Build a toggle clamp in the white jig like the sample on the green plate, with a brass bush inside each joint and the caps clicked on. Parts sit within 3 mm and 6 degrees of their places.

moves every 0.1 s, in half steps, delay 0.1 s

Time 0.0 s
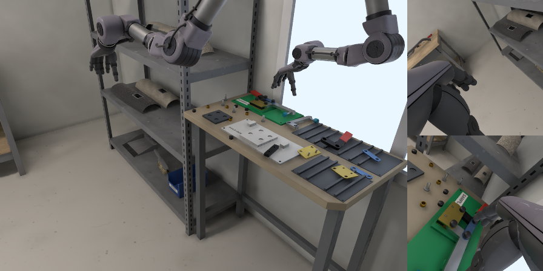C529 R591628583500600500442500581096t515488623i526605624m505606625r484606622l460602603e639559493 L408598547500600500558500419096t515512623i526395624m505394625r484394622l460398603e483555476

hold
L500502500
R500498500e501506498 L500506500e500506500
Re501512496 L500514500e500514500
Re499520496 L500520500e500522500
Re500524494 L500524500e500526500
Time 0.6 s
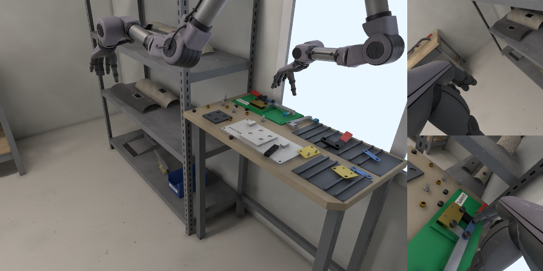C529 R591628583500600500442500581096t515488623i526605624m505606625r484606622l460602603e639562493 L408600547500600500558500419096t515512623i526395624m505394625r484394622l460398603e483558476

Re500528494 L500530500e500532500
Re500534494 L500536500e500536500
Re500536494 L500538500e500540500
Re497540495 L500540500e500542500
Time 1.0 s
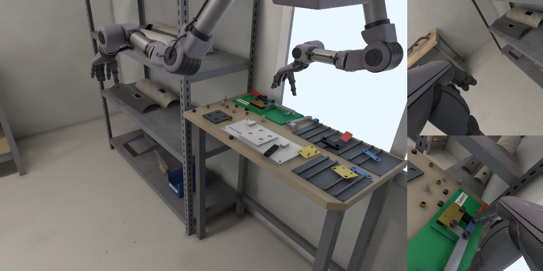C529 R591628583500600500442500581096t515488623i526605624m505606625r484606622l460602603e639569491 L408607547500600500558500419096t515512623i526395624m505394625r484394622l460398603e483566476

Re497540495 L500542500e500542500
Re495542497 L500542500e500542500
Re495542497 L500542500e500542500
Re494542498 L500538500e500540500
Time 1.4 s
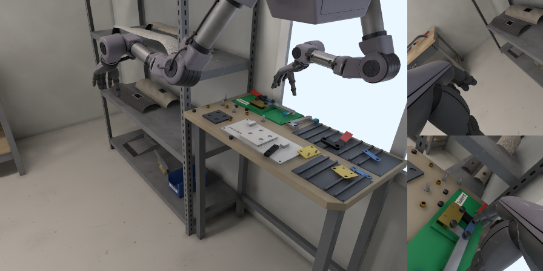C529 R591628583500600500442500581096t515488623i526605624m505606625r484606622l460602603e638577490 L408616547500600500558500419096t515512623i526395624m505394625r484394622l460398603e483574476

Re494540498 L500538500e500538500
Re494534500 L500532500e500532500
Re494528500 L500528500e500526500
R500502500e496522501 L500520500e500520500
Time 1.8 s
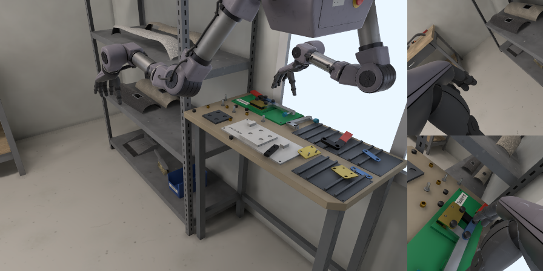C529 R591627583500600500442500581096t515488623i526605624m505606625r484606622l460602603e637584490 L408623547500600500558500419096t515512623i526395624m505394625r484394622l460398603e483582476

Re498516501 L500514500e500514500
L500508500
hold
hold
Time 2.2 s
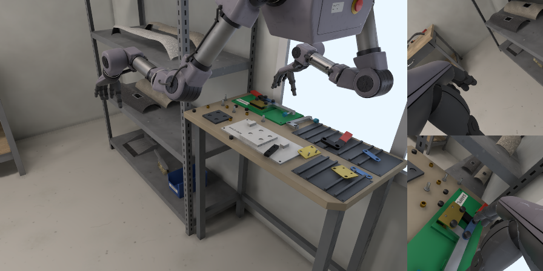C529 R591628583500600500442500581096t515488623i526605624m505606625r484606622l460602603e636586490 L408626547500600500558500419096t515512623i526395624m505394625r484394622l460398603e483583476

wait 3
Rr501490501l500498501
Rr504458494l505476507
Rr505437467l511447495
Rr503451447l512441467
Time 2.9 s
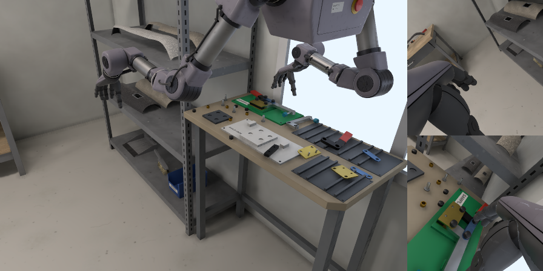C529 R591628583500600500442500581096t515488623i526605624m505606625r487574619l464585609e636586490 L408626547500600500558500419096t515512623i526395624m505394625r484394622l460398603e483583476

Rr501480455l507464454
Rl501491467
Rr500501493l499502486
Rr500500498l500501494
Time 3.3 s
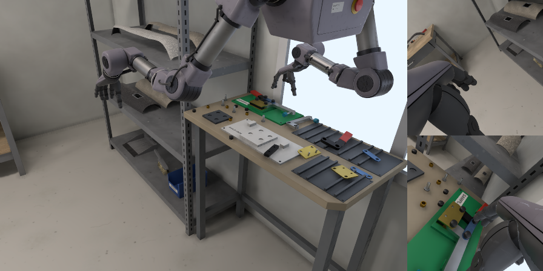C529 R591628583500600500442500581096t515488623i526605624m505606625r489540568l473537564e636586490 L408626547500600500558500419096t515512623i526395624m505394625r484394622l460398603e483583476

B500502499
B501506495
R498500499 B503512489
B505519483
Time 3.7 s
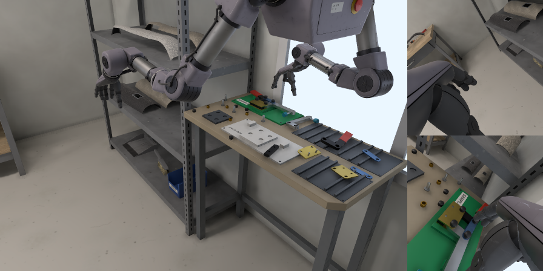C529 R591628583500600500442500582096t515488623i526605624m505606625r489540566l473537560e635586489 L407626548500600500558500418096t515512623i526395624m505394625r484394622l460398603e482583476

B507525479
B508531474
B510537468
B511543463
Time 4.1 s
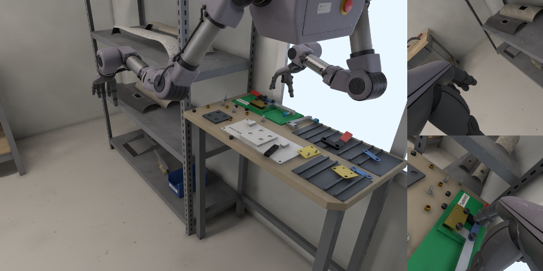C529 R587628579500600500447500585096t515488623i526605624m505606625r489540566l473537560e626586483 L402626555500600500553500415096t515512623i526395624m505394625r484394622l460398603e472583479

B513548459
B514552455
B516556451
B517560448
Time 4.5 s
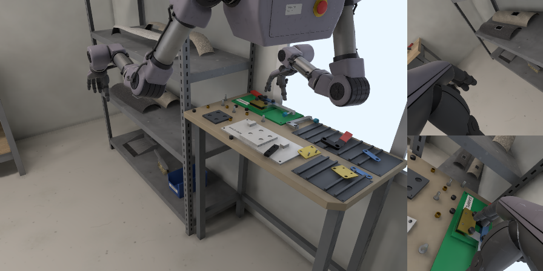C529 R578628570500600500458500591096t515488623i526605624m505606625r489540566l473537560e606586471 L391626568500600500542500409096t515512623i526395624m505394625r484394622l460398603e453583485

B517562446
L500500500 B519566442
B520569440
B520570440
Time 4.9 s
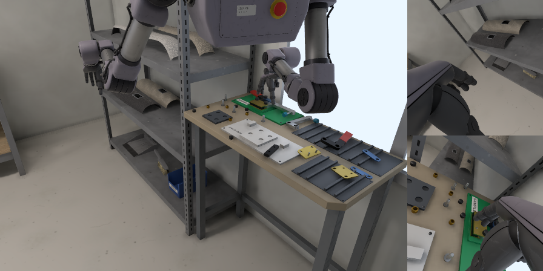C529 R563628560500600500475500597096t515488623i526605624m505606625r489540566l473537560e568586456 L379626592500600500525500403096t515512623i526395624m505394625r484394622l460398603e421583500

B521572437
B521572437
B521572438
R502500501 B521573437
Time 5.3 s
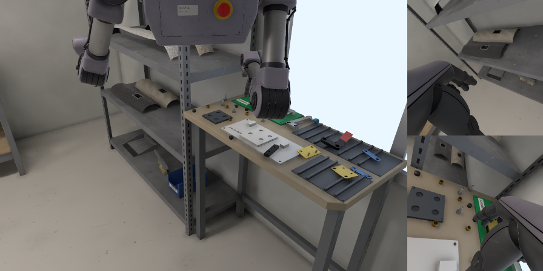C529 R546628553500600500493500600096t515488623i526605624m505606625r489540566l473537560e532586449 L371626617500600500507500400096t515512623i526395624m505394625r484394622l460398603e396583520

B521571438
B520569440
B519567441
B518565443
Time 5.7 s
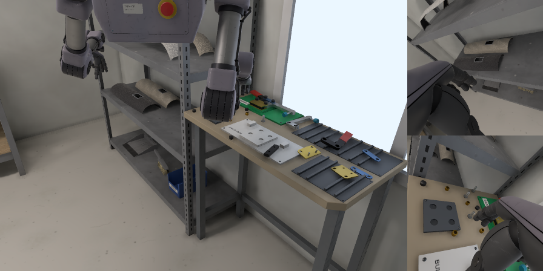C529 R529628549500600500511500599096t515488623i526605624m505606625r489540566l473537560e496586449 L368626644500600500489500401096t515512623i526395624m505394625r484394622l460398603e375583544

B517561447
B516558450
B515554453
B514550457
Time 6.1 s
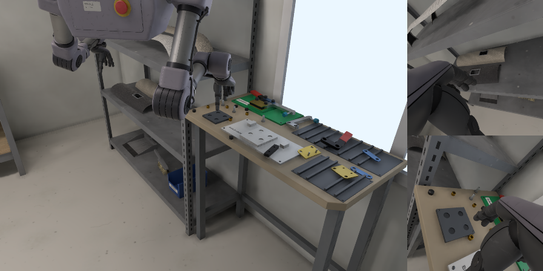C529 R513628547500600500526500596096t515488623i526605624m505606625r489540566l473537560e466586454 L369626667500600500474500404096t515512623i526395624m505394625r484394622l460398603e361583566

B512545462
B511541465
B509535470
B507529474
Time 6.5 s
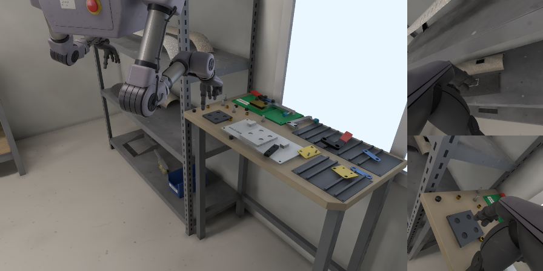C529 R503628548500600500536500593096t515488623i526605624m505606625r489540566l473537560e450586459 L372626681500600500464500407096t515512623i526395624m505394625r484394622l460398603e354583579

B506523480
B504516486
B503511491
hold
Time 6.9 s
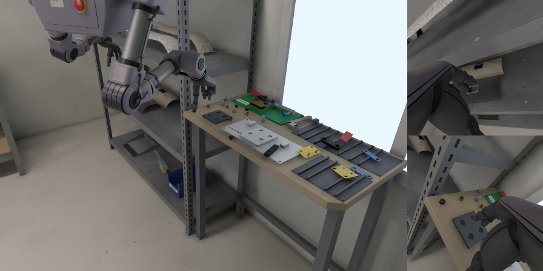C529 R497628549500600500542500591096t515488623i526605624m505606625r489540566l473537560e439586463 L374626690500600500458500409096t515512623i526395624m505394625r484394622l460398603e350583589

hold
hold
hold
hold
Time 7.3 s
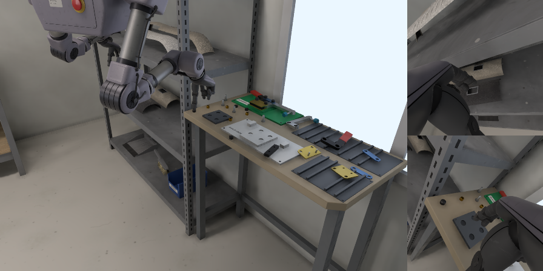C529 R496628549500600500542500591096t515488623i526605624m505606625r489540566l473537560e438586464 L375626691500600500458500409096t515512623i526395624m505394625r484394622l460398603e350583590

hold
hold
R510498518t500503501i500497501m500497500 L497508472504502501500
R524498535t500507501i499493501m500493500 L495516439510504504500
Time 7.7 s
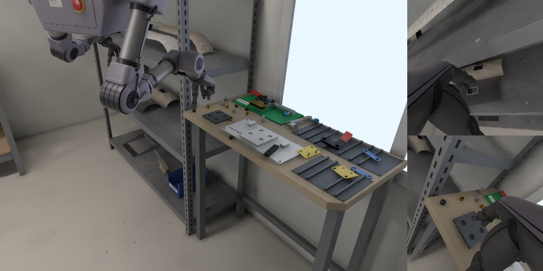C529 R497628551500600500542500591096t515488623i526605625m505606625r489540566l473537560e439587465 L374626689499600501457501410096t515512623i526395624m505394625r484394622l460398603e349584588

R550498552t500509501i499491501m500490500 L492524408511504506500
R570500563t500510500i499491500m500489500 L492522397511504503500
R583500573t500510500i499491500m500490500 L492518391510506501500
R586502575t500510500i499490500m500490500 L490514387510506501500
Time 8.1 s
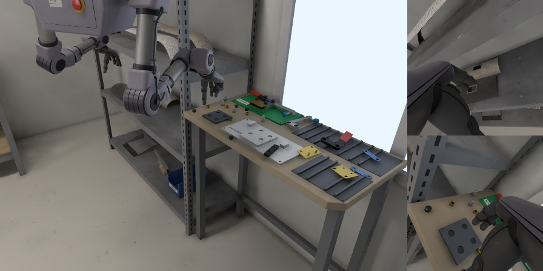C529 R508628562500600500542500591079t515499624i525593626m505594625r489540566l473537560e452593471 L373630672497600509455507411096t515512623i526395624m505394625r484394622l460398603e342590572

R583508573t500511500i499490500m500490500 L490508387506506500500
R584518574t500511500i499490500m500489500 L490504384504504499500
R574532564t500511500i499490500m500489500 L490500390503504497500
R566542556t500510500i499490500m500489500 L489498386
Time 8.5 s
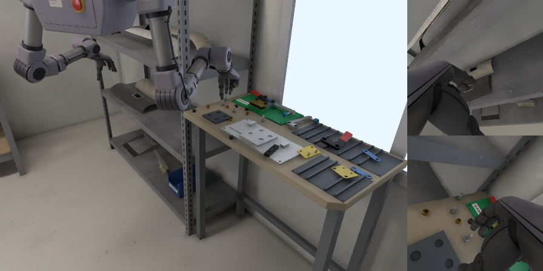C529 R526630577499600500542501591053t515513624i524580626m505580625r489540566l473537560e474596484 L371631648497599515452512413096t515512623i526395624m505394625r484394622l460398603e331591548

R550546543t500510500i499494500m500490500 L489496386497502497500
R536542532t500508500i499494500m500495500 L487492387497502497500
R517526517t500503500i500495500m500497500 L486490388496502496500
R503510506t500499500i500497500 L483490388493500496500
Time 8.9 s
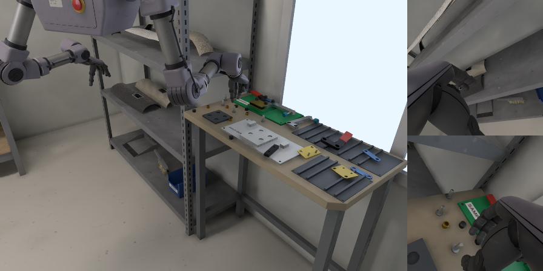C529 R536639586499600500542500591031t515524624i523570626m505570625r489540566l473537560e483595496 L368629621499599514450512414096t515512623i526395624m505394625r484394622l460398603e320583521

Rt500506499i500495499m500495499r500500499l500500499 L482492390490496496500
Rt500501500i500499500m500499500r500500499l500501500 L479492393490494496500
R500500500500498500500r500501500 L475494394489494497500
Rr500500501 L472498400486494500500
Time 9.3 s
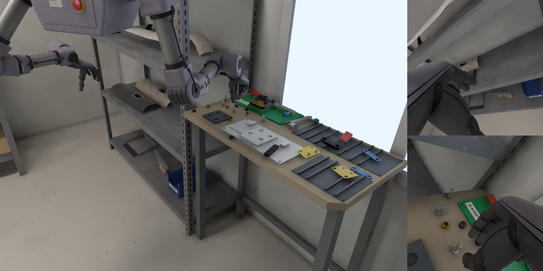C529 R536639586500600500542500591026t515526624i522567626m505567625r489540565l473538559e482595496 L365627601501600509453508412096t515512623i526395624m505394625r484394622l460398603e316574507

L476502418487492502500
Rl500499500 L479504438490494502500
R500500500 L488504463493496501500
hold
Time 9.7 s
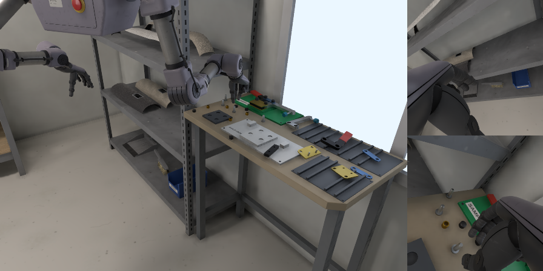C529 R536640585499600500541500591028t515525624i522568626m505568625r489540566l473537560e483595496 L359628584500600500458500409096t515512623i526395624m505394625r484394622l460398603e315560492

hold
hold
R499520510
R497540520
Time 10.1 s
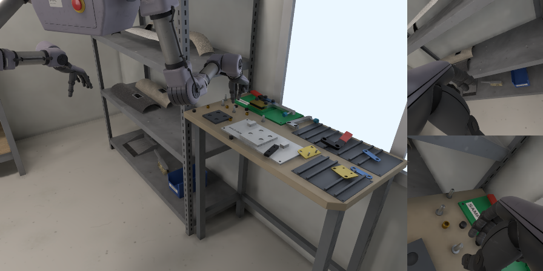C529 R536641586500600500541500591028t515525624i522568626m505568625r489540566l473537560e482595497 L360628584500600500458500409096t515512623i526395624m505394625r484394622l460398603e315560492

R496550518501502499500
R497548509
R500540500
R501528501
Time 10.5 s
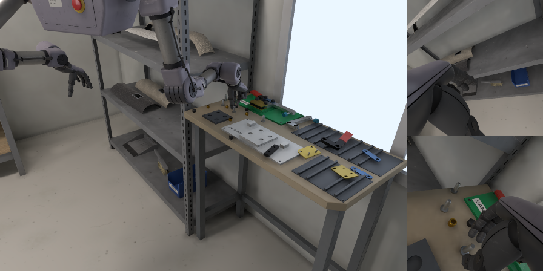C529 R535650589500600500542500591028t515525624i522568626m505568625r489540566l473537560e480596500 L360628584500600500458500409096t515512623i526395624m505394625r484394622l460398603e315560492

R500514503
R500504500
hold
hold
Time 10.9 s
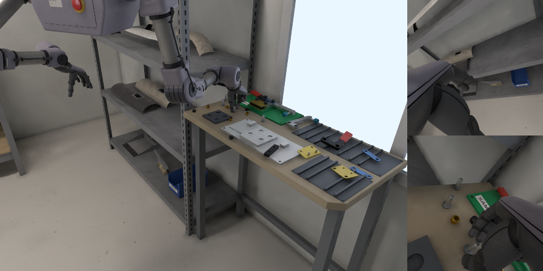C529 R536653589500600500542500591028t515525624i522568626m505568625r489540566l473537560e480596501 L360628584500600500458500409096t515512623i526395624m505394625r484394622l460398603e315560492

Rt500502500i500497500m500498500
Rt500505500i499493500m500495500
Rt500505500m500495500
Rt500505500i499493499m500495500
Rt500504500i499493499m500495500
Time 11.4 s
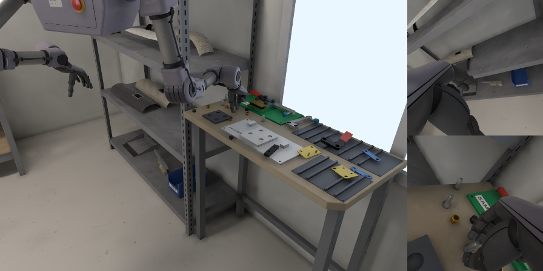C529 R536653589500600500542499591019t515529624i522562626m505564625r489540566l473537560e480596501 L360628584500600500458500409096t515512623i526395624m505394625r484394622l460398603e315560492

Rt500504500i499494500m500495500
Rt500504500i500495500m500495500
Rt500505500i500495500m500495500
Rt500505500i500496500m500495500
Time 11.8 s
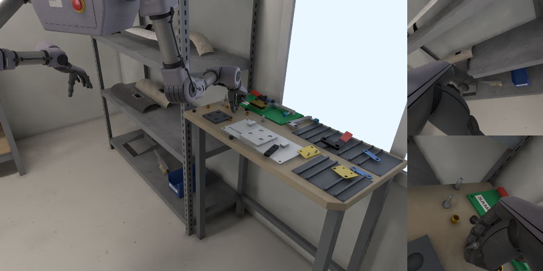C529 R536653589500600500542500591006t515534624i521554626m505557626r489540566l473537560e480596501 L360628584500600500458500409096t515512623i526395624m505394625r484394622l460398603e315560492

Rt499500500m500494500
Rt500508497i500496498m500496498r500500499l500500499
Rt502516494i499492497m500494496r500500497l500500498
R499496499t502517494i500494497l500500497
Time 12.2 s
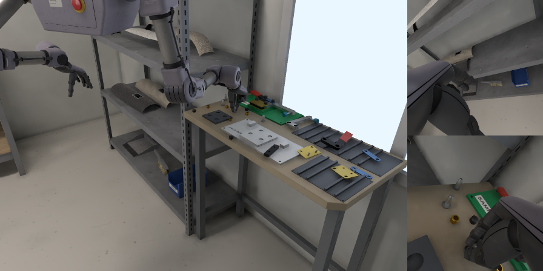C529 R536653589500600500542500591002t515536624i521551625m505554626r489540566l473537559e480596501 L360628584500600500458500409096t515512623i526395624m505394625r484394622l460398603e315560492

R501472496500502500500m500493496r500500497
R504448490500506500500i500494497m500491495r500500497l500500498
R512446473500512500500r500500497l500500498
R521460450499514501500t502516495i499493498m500490495r500500497l500500498
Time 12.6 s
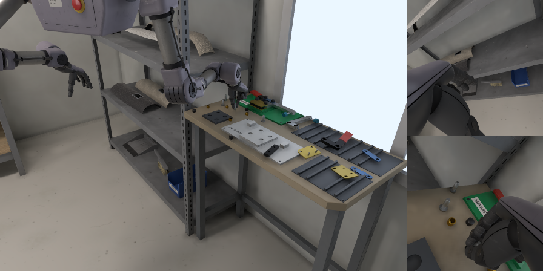C529 R536647588500600501544499590000t515538624i521550625m505555625r489540562l473537556e480596499 L360628584500600500458500409096t515512623i526395624m505394625r484394622l460398603e315560492

R530480423497520500500t502518493i499493497r500501497l500500498
R537492405497524500500m500489494r500501497l500501498
R541498392499528501500t502519493i499493497m500487494l500501498
R544500389500532500500t502519493m500486493r500501498l500501498
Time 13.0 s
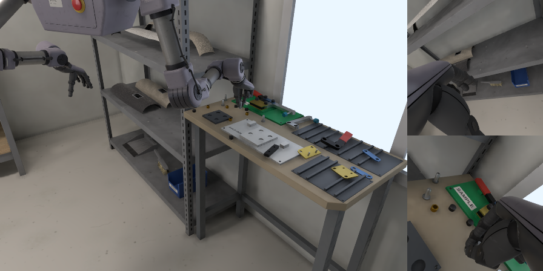C529 R543642571500600499558501581000t515539624i520547624m505556626r488541558l473538553e487592479 L360628584500600500458500409096t515512623i526395624m505394625r484394622l460398603e315560492

R547500386500532500500
R544502389499530501500m500485492r500501499l500501499
R537500405499524501500t501511496i500496498m500489494r500501499
R530500420500520500500l500501499
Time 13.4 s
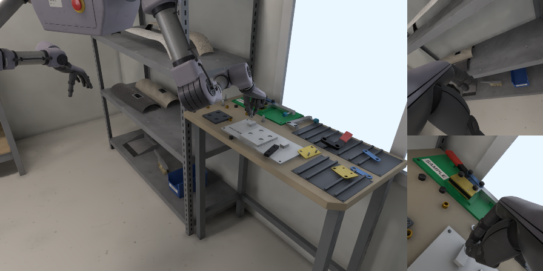C529 R551642550499600499573501568000t515540624i520547624m505556626r488542556l473539552e495583461 L360628584500600500458500409096t515512623i526395624m505394625r484394622l460398603e315560492

R525506437500514500500l500501499
R519512452500510500500i500497499
R512516470500506500500
R505518483500504500500
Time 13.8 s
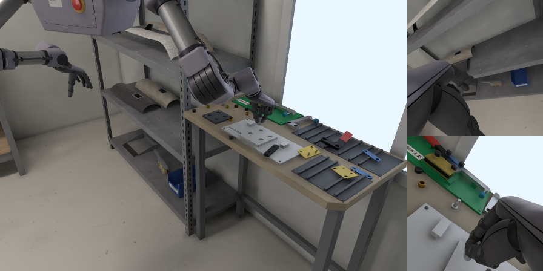C529 R557643535499600499581501559000t515539624i520546623m505555626r488543556l472540550e502571449 L360628584500600500458500409096t515512623i526395624m505394625r484394622l460398603e315560492

hold
R500504500
hold
hold
